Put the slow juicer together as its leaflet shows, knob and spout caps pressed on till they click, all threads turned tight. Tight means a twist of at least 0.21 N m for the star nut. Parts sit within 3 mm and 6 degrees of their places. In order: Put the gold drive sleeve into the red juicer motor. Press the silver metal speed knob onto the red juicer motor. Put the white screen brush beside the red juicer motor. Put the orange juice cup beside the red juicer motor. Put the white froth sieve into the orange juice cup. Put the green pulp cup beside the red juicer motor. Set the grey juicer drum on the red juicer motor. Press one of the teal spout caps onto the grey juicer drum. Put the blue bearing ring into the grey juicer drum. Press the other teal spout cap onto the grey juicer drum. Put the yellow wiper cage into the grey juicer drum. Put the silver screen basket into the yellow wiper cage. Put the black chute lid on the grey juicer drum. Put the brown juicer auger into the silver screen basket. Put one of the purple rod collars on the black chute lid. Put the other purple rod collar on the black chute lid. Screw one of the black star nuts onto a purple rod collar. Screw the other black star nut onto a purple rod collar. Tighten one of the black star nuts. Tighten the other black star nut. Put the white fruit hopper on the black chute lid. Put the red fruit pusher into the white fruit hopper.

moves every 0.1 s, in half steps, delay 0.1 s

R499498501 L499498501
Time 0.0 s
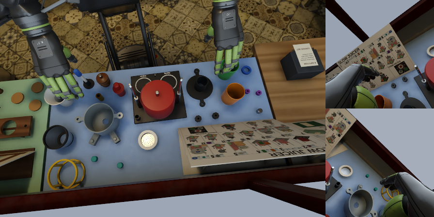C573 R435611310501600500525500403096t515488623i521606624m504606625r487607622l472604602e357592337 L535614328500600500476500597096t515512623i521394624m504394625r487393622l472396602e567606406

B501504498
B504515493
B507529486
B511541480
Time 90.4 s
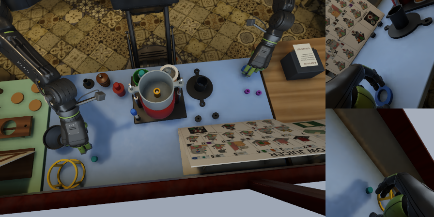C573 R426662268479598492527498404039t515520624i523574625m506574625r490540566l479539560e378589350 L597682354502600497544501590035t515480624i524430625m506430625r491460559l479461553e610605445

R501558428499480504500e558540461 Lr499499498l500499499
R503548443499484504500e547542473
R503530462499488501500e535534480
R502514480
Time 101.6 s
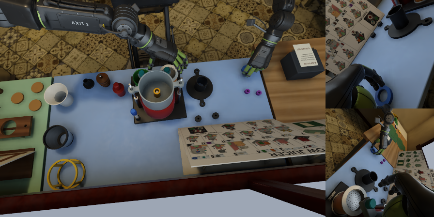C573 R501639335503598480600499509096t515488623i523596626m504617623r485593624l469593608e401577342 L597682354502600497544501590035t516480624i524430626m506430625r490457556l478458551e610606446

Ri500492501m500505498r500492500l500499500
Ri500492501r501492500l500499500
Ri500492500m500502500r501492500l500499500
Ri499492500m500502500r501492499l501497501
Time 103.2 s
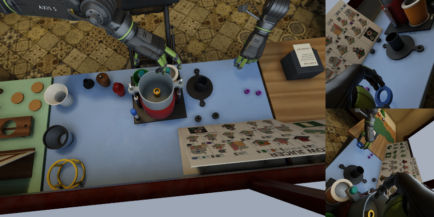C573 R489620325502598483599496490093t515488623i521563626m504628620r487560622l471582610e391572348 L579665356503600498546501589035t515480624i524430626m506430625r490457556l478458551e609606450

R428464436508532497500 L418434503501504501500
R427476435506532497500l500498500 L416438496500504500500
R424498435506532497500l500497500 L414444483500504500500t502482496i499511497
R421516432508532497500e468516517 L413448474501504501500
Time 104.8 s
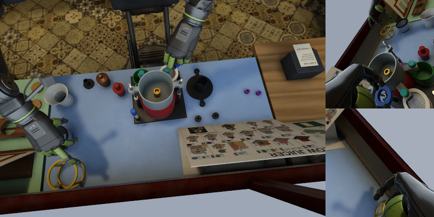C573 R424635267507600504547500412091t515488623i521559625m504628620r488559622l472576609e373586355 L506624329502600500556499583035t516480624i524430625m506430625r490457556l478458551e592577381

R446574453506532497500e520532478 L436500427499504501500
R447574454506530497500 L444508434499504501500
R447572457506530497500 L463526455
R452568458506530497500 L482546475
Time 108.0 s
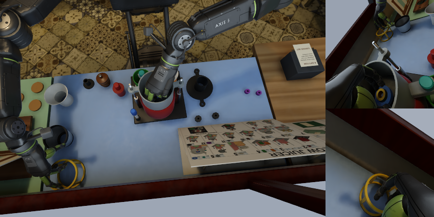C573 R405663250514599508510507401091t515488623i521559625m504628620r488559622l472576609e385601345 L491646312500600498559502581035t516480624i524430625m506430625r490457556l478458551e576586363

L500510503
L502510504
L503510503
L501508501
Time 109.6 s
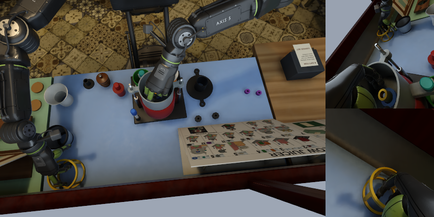C573 R405673250514599508510507401091t515488623i521559625m504628620r488559622l472576609e387607344 L491641312500600498558501581045t515484624i524425626m506425625r490457557l478459551e577586363

L501426501r500501502l500500502
L501442501t500499500l501502503
L502458504i499500500r500501506l501501505
L502478504r500501505l501501503
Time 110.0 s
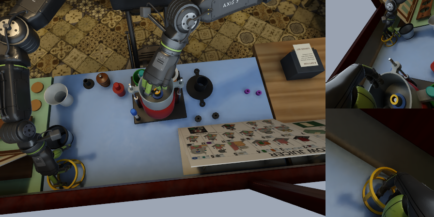C573 R405673250514599508510507401091t515488623i521559625m504628620r488559622l472576609e387607344 L491627312500600498558501581046t515484624i524423626m506423625r490459559l478460554e576578365

L501492501l500500502
Lr500500502l500500502
Lr500500502
Ri500494498m500506497r500493497 Lr500500502
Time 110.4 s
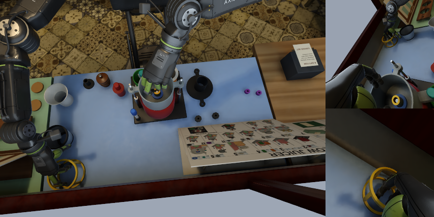C573 R405673250514599508510507401091t515488623i521559625m504628620r488559622l472576609e387607344 L491626312500600498558501581045t516483624i523423626m506423625r490459564l478461557e576577365

Rm500507496 Lr500500502l501500502
Ri499494498m500507496r500493497
Ri499495499m500505497r501496499
Rm500504498
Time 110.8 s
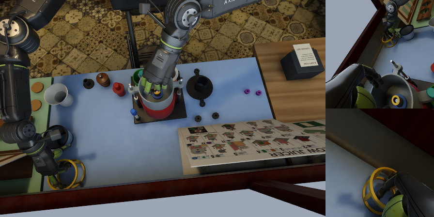C573 R405673250514599508510507401091t515488623i521552623m504635616r488552619l472576609e387607344 L491626312500600498558501581045t516483624i523423626m506423625r490459566l479461559e576577365

hold
Rm500503499
Rm500503499
Rm500503498
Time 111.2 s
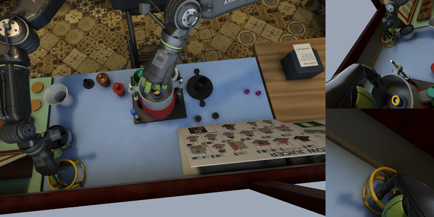C573 R405673250514599508510507401092t515488623i520549623m504640614r489550619l472576609e387607344 L491626312500600498558501581045t516483624i523423626m506423625r490459566l479461559e576577365

Rm500502498
hold
hold
hold
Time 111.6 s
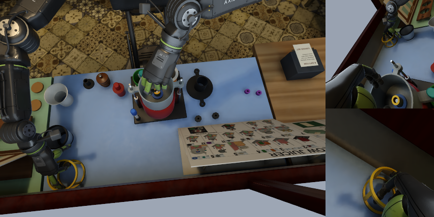C573 R405673250514599508510507401093t515488623i520549623m504642612r489550619l472576609e387607344 L491626312500600498558501581045t516483624i523423626m506423625r490459566l479461559e576577365

L507484504
L516470509
L539462520
L562460533e548490545
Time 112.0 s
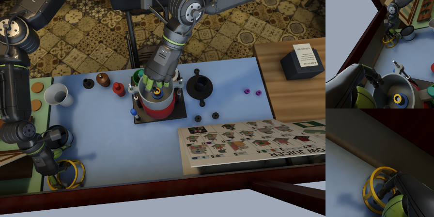C573 R405673250514599509510507401093t515488623i520549623m504642612r489550619l472576609e387607344 L494622313500600498558501581045t516483624i523423626m506423625r490459566l479461560e577576367

L579464541e560494559
L588472543500498500500
L589484545
L589492545503498500500
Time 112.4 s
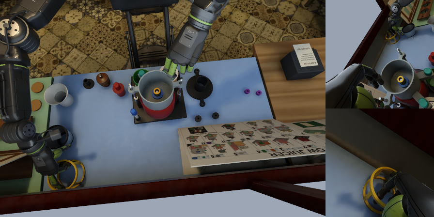C573 R405673250514599508510507401093t515488623i520549623m504642612r489550619l472576609e387607344 L511615321500600498557502582045t516483624i523423626m506423625r490459566l479461560e590575379

L592498545
L592502545e551528580
L591504546
L591504546501498499500
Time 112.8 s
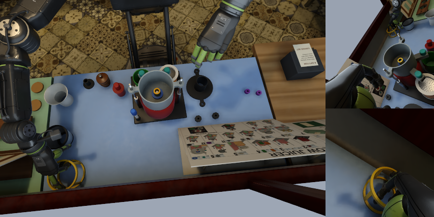C573 R405673250514599509510507401093t515488623i520549623m504642612r489550619l472576609e387607344 L531616331499600499557501582045t516483624i523423626m506423625r490459566l479461560e603582395

L589504545
R500498503 L589506545
L588514543503498500500
L585524543
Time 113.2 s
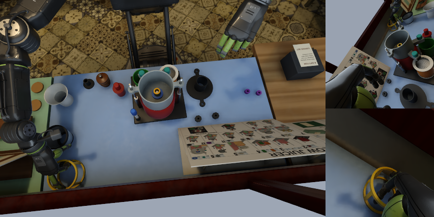C573 R405673250514599508510507401093t515488623i520549623m504642612r489550619l472576609e387607344 L550617340500600499556501583045t516483624i523423626m506423625r490459566l479461560e610590414

L584530542
L579530541
L563524532501498499500
L540516521
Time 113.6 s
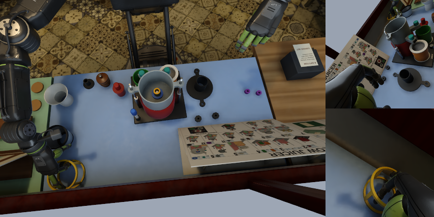C573 R405673250514599508510507401093t515488623i520549623m504642612r489550619l472576609e387607344 L568624348499600500555501583045t516483624i523423626m506423625r490459566l479461560e612599432

L519508512
hold
hold
hold
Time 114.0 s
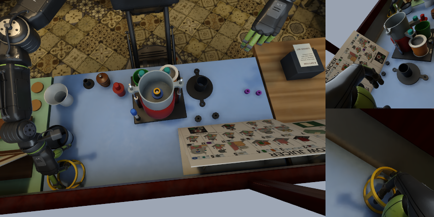C573 R405673250514599508510507401093t515488623i520549623m504642612r489550619l472576609e387607344 L572625350500600500555500584045t516483624i523423626m506423625r490459566l479461560e612601437

hold
hold
L496498502
hold
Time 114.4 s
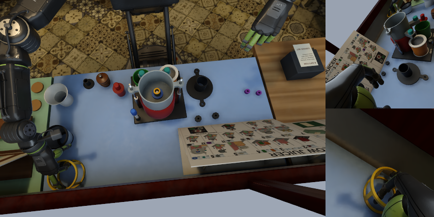C573 R405673250514599508510507401093t515488623i520549623m504642612r489550619l472576609e387607344 L572625350500600500555500584045t516483624i523423626m506423625r490459566l479461560e612601436

hold
hold
R500488503i500501500m500500501
R504474504e496476502
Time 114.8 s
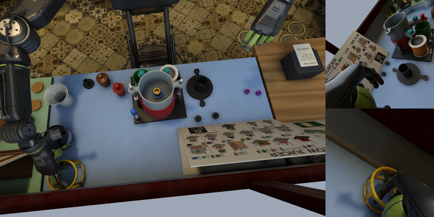C573 R405673250514599508510507401093t515488623i520549623m504642612r489550619l472576609e387607344 L572625350500600500555500584045t516483624i523423626m506423625r490459566l479461560e612601436

R516454515e482458505
R529436527i500499500m500500499
R543424539m500501499
R551420548m500500499
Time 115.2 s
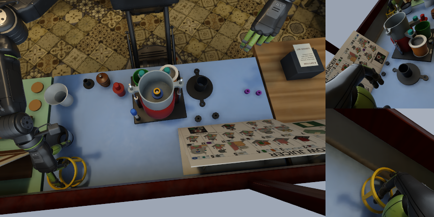C573 R410662254514599508510507401093t515488623i520550623m504642612r489550619l472576609e383599346 L572625350500600500555500584045t516483624i523423626m506423625r490459566l479461560e612601436

R556418549i500501500
R557418547m500501499
R558420549m500501500e494444519
R560422550m500501500
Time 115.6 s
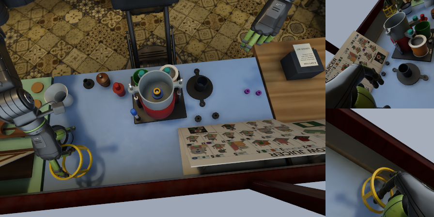C573 R422645264514599508510506401094t515488623i521551623m504642612r488550619l472576609e377587351 L572625350500600500555500584045t516483624i523423626m506423625r490459566l479461560e612601436

R564428554
R567436560 L499496501
R570442560
R572444561501502499500e514458508
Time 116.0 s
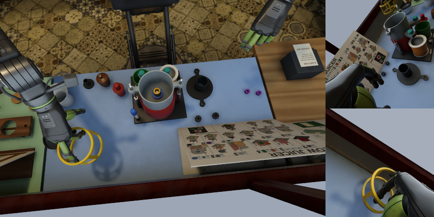C573 R436630276514599508510506401094t515488623i521551623m504642612r489550619l472576609e376576355 L572625350500600500555500584045t516483624i523423626m506423625r490459566l479461560e612601436

R572444561e520454508
R572442561e524456506
R570444562e528458505
R572442564
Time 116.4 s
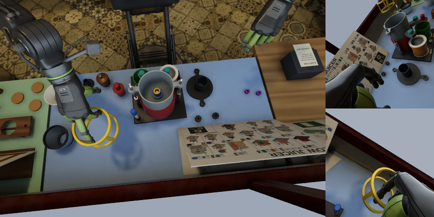C573 R452618289514599508509507401094t515488623i521551623m504642612r489550619l472576609e380567357 L572625350500600500555500584045t516483624i523423626m506423625r490459566l479461560e612601436

R570442562
R572444561
R573454562e545456504
R575464566e550456505
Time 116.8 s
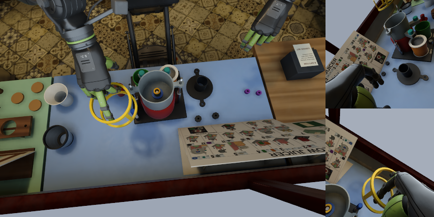C573 R468607302514599508509507401094t515488623i521551623m504642612r488550619l472576609e388558358 L572625350500600500555500584045t516483624i523423626m506423625r490459566l479461560e612601436

R576476568e555462505
R579488568e560466503
R575498564
R564510557
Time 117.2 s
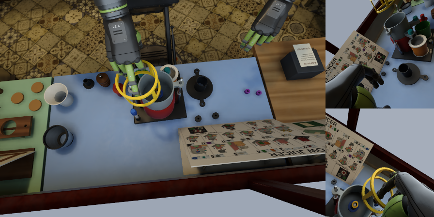C573 R486603317514599508509507401094t515488623i521551623m504642612r489550619l472576609e400549359 L572625350500600500555500584045t516483624i523423626m506423625r490459566l479461560e612601436

R543540539
R519560520
R505556507e517508488
R500538503
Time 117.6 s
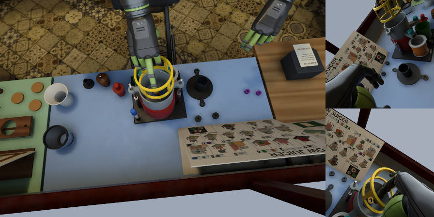C573 R494612324514599508509507401094t515488623i521551623m504642612r489550619l472576609e408548357 L572625350500600500555500584045t516483624i523423626m506423625r490459566l479461560e612601436

R497518503
R497504503
hold
hold
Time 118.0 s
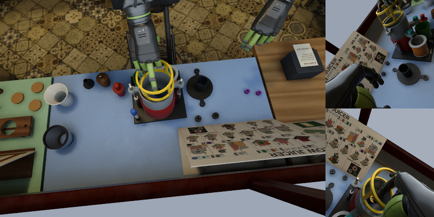C573 R494616324514599508509507401094t515488623i521551623m504642612r489550619l472576609e410549356 L572625350500600500555500584045t516483624i523423626m506423625r490459566l479461560e612601436

hold
hold
R494498500
R493498499
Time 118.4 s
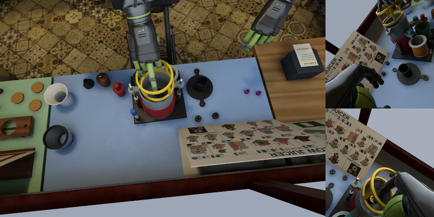C573 R494616324514599508509507401094t515488623i521551623m504642612r489550619l472576609e410549356 L572625350500600500555500584045t516483624i523423626m506423625r490459566l479461560e612601436

hold
hold
R497500503499500501500
R500500506498500509500
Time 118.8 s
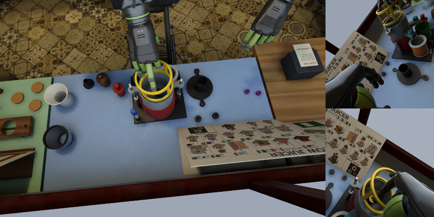C573 R494616324514599508509507401094t515488623i521551623m504642612r489550619l472576609e409549356 L572625350500600500555500584045t516483624i523423626m506423625r490459566l479461560e612601436

R503502508496500516500
R503508508498500511500
R500512506
R496514502499498501500
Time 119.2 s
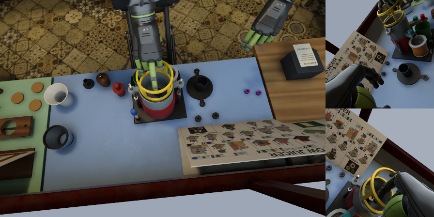C573 R494618325506600507508506401094t515488623i521551623m504642612r489550619l472576609e414548356 L572625350500600500555500584045t516483624i523423626m506423625r490459566l479461560e612601436

R496514502
R499514501500500500500
R499510501
hold
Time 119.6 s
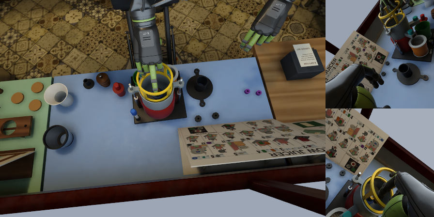C573 R494621325506600506509506401094t515488623i521551623m504642612r489550619l472576609e415549355 L572625350500600500555500584045t516483624i523423626m506423625r490459566l479461560e612601436

hold
hold
R497508500
R499518501
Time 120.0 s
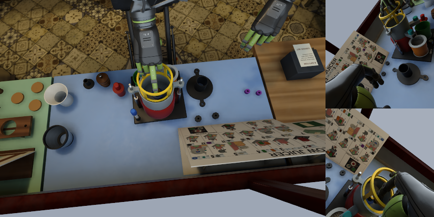C573 R494622325506600506509506401094t515488623i521551623m504642612r489550619l472576609e415549355 L572625350500600500555500584045t516483624i523423626m506423625r490459566l479461560e612601436

R499532501
R499540501e514508491 L499498501
R499546501
R497546503
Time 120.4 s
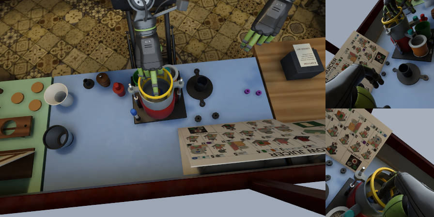C573 R494630325506600506509506401094t515488623i521551623m504642612r489550619l472576609e416551353 L572625350500600500555500584045t516483624i523423626m506423625r490459566l479461560e612601436

R497542503
R497534500
R497522500
R499510501e502512491
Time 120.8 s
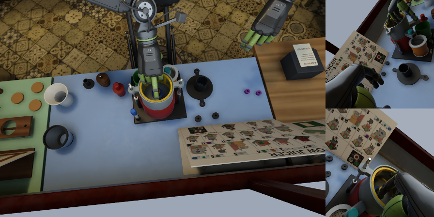C573 R494639325506600507509506401094t515488623i521551623m504642612r489550619l472576609e419555350 L572625350500600500555500584045t516483624i523423626m506423625r490459566l479461560e612601436

R497504503e501510493
Re503504497
hold
R499498501
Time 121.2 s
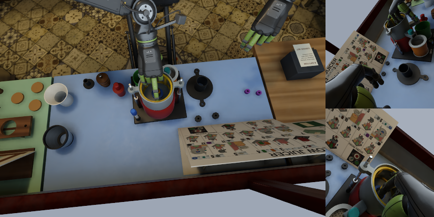C573 R494640325506600506509506401094t515488623i521551623m504642612r489550619l472576609e419556348 L572625350500600500555500584045t516483624i523423626m506423625r490459566l479461560e612600436

hold
hold
Ri500501501m500493505r499504502
hold
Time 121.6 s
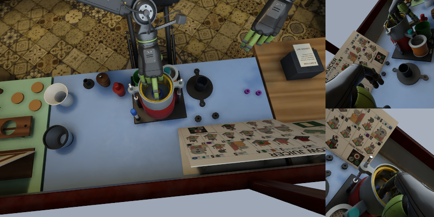C573 R494640325506600506509506401094t515488623i521551623m504642612r488550619l472576609e419556348 L572625350500600500555500584045t516483624i523423626m506423625r490459566l479461560e612600436

Rm500493505r499504502
Ri500502501m500493504r500502501
Rm500493504r500501501
Rm500492504
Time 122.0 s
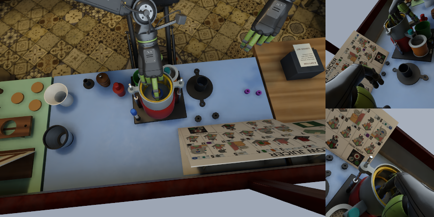C573 R494640325506600506509506401090t515488623i521553625m504633619r488554621l472576609e419556348 L572625350500600500555500584045t516483624i523423626m506423625r490459566l479461560e612600436

Rm500492504
Rm500493503
Rm500495502
Rm500496501
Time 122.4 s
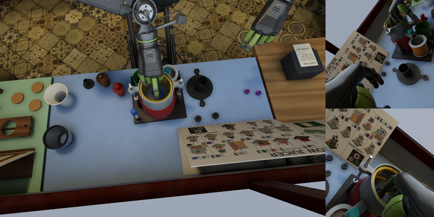C573 R494640325506600506509506401086t515488623i521554625m504623623r488555622l472576609e419556348 L572625350500600500555500584045t516483624i523423626m506423625r490459566l479461560e612600436

Rm500497501
Rm500497500
R497496500m500497500 L494498500t499506500i500494500m500494500
R497484497 L481502494500504500500t499512500i500488500m500488500
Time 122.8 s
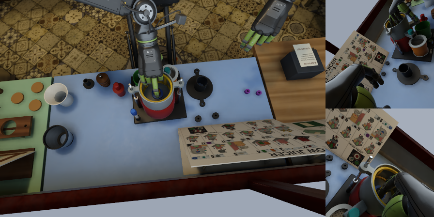C573 R494640325506600506509506401084t515488623i521554625m504619624r488555622l472576609e419556348 L572625350500600500555500584045t516483624i523423626m506423625r490459566l479461560e612600436

R498466493m500497500 L465508484500510500500
R500444489m500497500 L444522472500516500500
R497426486m500497500 L429538465500520500500
R491416486m500498500 L426554465500522500500
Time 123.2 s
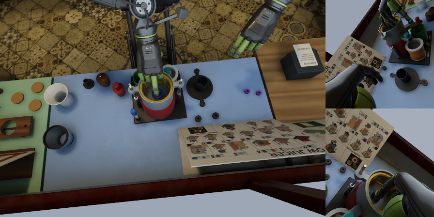C573 R494631323506600506509506401082t515488623i521554625m504615624r488555622l472576609e417554350 L563629346500600501562500579068t514495624i523412626m506412625r490459566l479461560e612599430

R478416488 L431566466500522500500e496488442
R450436481497500500500e449484526 L437574468497524500500
R421460473e427498523 L441576470497524500500
R404478468497500497500e413512520 L444582475500522500500
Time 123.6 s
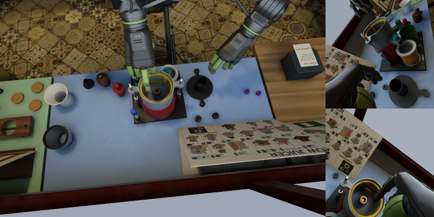C573 R487616318506600505509505401081t515488623i521554625m504614624r488555622l472576609e409550355 L549644338500600501575500567069t514495624i523412626m506411625r490459566l479461560e611596416

R400488464e410522520 L451580476499522499500
R400502464497500497500e415530522 L464564483497518500500
R402516467 L478542491499510501500
R404528468497500500500 L490520496499504501500
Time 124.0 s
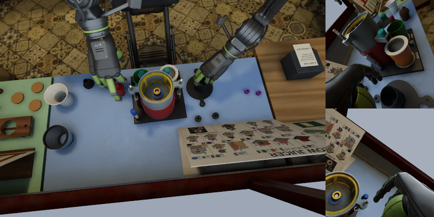C573 R466615310508600503509503400081t515488623i521554625m504614624r488555622l472576609e389554360 L540660333500600501583499555069t514495624i523412626m506411625r490459566l479461560e608598403

R404538468496500499500
R404540465496502499500e433548525
R404542465496502499500e440546529
R405540467e440562526
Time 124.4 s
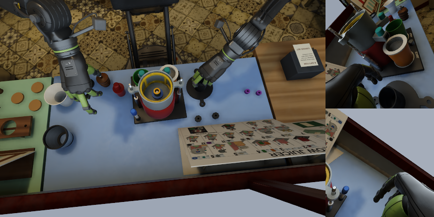C573 R445623302509600501508500400081t515488623i521554625m504614624r488555622l472576609e373565365 L539662333500600500584500554069t514495624i523412626m506411625r490459566l479461560e608599401

R405540467497500500500e443568526 L500498503
R404540465496500499500e452558532
R407542468
R411552469496500499500e466554528
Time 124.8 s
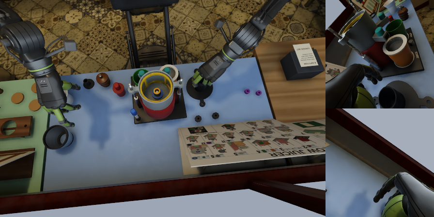C573 R424632294510600498509498400081t515488623i521554625m504614624r488555622l472576609e361578371 L539662333500600500584500554069t514495624i523412626m506411625r490459566l479461560e608599401

R418560471e474556519
R421568473496500499500e480544519
R424572473e485532516
R428572474497502497500
